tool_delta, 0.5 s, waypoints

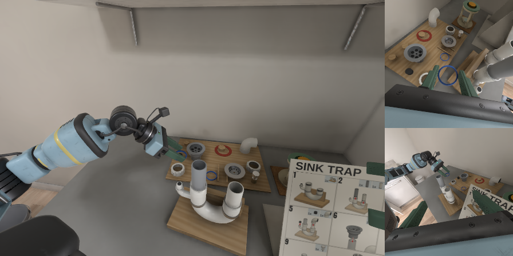R 275 206 147, -68 40 61, 68 4 73, 110. L -43 368 410, 69 71 15, 21 0 -98, 47. Base. Camera 547, 0 55 84, 100 0 0

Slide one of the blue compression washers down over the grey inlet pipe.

R500499500500500500500 L567574441490500510496 B500500500
